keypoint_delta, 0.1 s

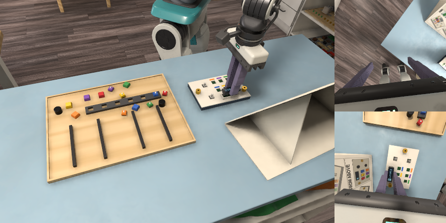R 211 499 527, 0 100 0, -32 0 95, 19. L 520 319 902, 0 100 0, -41 0 -91, 128. Base. Camera 552, 2 76 65, 100 -3 0

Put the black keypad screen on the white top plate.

R500506500494500518506500482 L500500500 B500500500
